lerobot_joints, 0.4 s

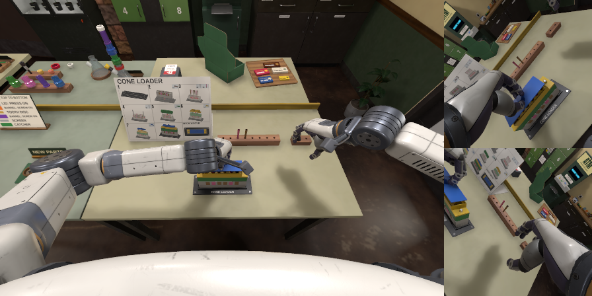R joints 35 73 -48 125 57 -55 26, 469 -267 215, 0 0 -100, 90 43 0, 59, tips 15 10 124, 24 84 126, 6 84 126, -10 40 66, -22 39 59. L joints 53 27 -80 122 23 -86 68, 435 -1 168, 0 0 -100, -94 33 0, 9, tips 15 -35 124, 23 -57 125, 6 -59 125, -10 -42 56, -22 -42 51. Torso joints 784. Base. Head 0 55. Camera 122 0 706, 57 0 -82, 0 -100 0
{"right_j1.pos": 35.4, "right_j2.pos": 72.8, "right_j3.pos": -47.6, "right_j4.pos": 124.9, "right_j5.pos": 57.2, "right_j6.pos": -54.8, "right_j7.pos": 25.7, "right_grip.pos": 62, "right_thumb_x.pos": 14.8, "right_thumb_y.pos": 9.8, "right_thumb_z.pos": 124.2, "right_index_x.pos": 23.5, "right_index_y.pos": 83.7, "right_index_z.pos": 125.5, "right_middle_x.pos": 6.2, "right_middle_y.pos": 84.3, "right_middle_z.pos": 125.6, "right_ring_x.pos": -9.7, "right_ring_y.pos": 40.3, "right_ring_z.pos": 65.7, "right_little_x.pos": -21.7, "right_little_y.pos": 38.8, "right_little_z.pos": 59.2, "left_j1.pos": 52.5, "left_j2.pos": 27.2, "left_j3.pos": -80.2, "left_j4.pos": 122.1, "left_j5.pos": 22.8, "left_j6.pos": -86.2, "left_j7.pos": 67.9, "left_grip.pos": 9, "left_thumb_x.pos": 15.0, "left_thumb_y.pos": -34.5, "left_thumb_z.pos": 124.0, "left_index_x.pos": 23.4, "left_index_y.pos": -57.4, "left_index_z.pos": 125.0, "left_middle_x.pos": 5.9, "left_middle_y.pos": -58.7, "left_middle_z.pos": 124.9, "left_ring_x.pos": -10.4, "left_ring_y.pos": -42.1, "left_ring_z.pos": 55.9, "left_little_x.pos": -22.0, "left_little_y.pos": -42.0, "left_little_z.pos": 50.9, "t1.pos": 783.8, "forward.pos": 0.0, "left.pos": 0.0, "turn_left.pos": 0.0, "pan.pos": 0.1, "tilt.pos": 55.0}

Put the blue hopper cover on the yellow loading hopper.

{"right_j1.pos": 35.4, "right_j2.pos": 72.9, "right_j3.pos": -47.6, "right_j4.pos": 124.9, "right_j5.pos": 57.2, "right_j6.pos": -54.8, "right_j7.pos": 25.8, "right_grip.pos": 62, "right_thumb_x.pos": 14.8, "right_thumb_y.pos": 10.1, "right_thumb_z.pos": 124.2, "right_index_x.pos": 23.5, "right_index_y.pos": 83.9, "right_index_z.pos": 125.7, "right_middle_x.pos": 6.1, "right_middle_y.pos": 83.8, "right_middle_z.pos": 125.6, "right_ring_x.pos": -9.8, "right_ring_y.pos": 40.5, "right_ring_z.pos": 65.4, "right_little_x.pos": -20.7, "right_little_y.pos": 39.1, "right_little_z.pos": 58.4, "left_j1.pos": 52.1, "left_j2.pos": 27.8, "left_j3.pos": -80.5, "left_j4.pos": 122.1, "left_j5.pos": 21.9, "left_j6.pos": -84.8, "left_j7.pos": 67.6, "left_grip.pos": 0, "left_thumb_x.pos": 16.0, "left_thumb_y.pos": -47.2, "left_thumb_z.pos": 120.0, "left_index_x.pos": 22.9, "left_index_y.pos": -52.1, "left_index_z.pos": 123.1, "left_middle_x.pos": 5.7, "left_middle_y.pos": -52.6, "left_middle_z.pos": 122.5, "left_ring_x.pos": -10.1, "left_ring_y.pos": -42.0, "left_ring_z.pos": 56.2, "left_little_x.pos": -21.5, "left_little_y.pos": -41.9, "left_little_z.pos": 51.1, "t1.pos": 783.8, "forward.pos": 0.0, "left.pos": 0.1, "turn_left.pos": 0.0, "pan.pos": 0.0, "tilt.pos": 55.0}
